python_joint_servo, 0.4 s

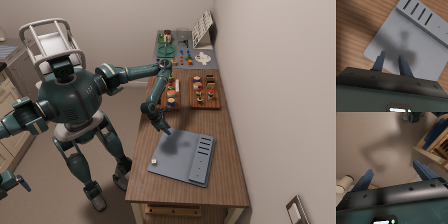R joints 145 87 -122 115 102 -109 29, 333 -417 233, 0 0 -100, 0 100 0, 110. L joints 100 64 -110 129 -121 93 116, 414 323 99, 32 39 -86, 76 -65 -1, 37. Torso joints 393. Base. Camera 976 -233 1011, -51 50 -70, 70 72 0
right.servo_j([2.525, 1.519, -2.132, 2.008, 1.783, -1.905, 0.511])
right.gripper.move(0.110)
left.servo_j([1.740, 1.113, -1.912, 2.247, -2.108, 1.617, 2.025])
left.gripper.move(0.037)
torso.move(0.393)
base.move(0.000, 0.000, 0.000)

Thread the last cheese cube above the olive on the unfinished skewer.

right.servo_j([2.530, 1.514, -2.127, 2.003, 1.791, -1.913, 0.512])
left.servo_j([1.698, 0.729, -1.864, 2.052, -2.003, 1.675, 2.233])
torso.move(0.389)
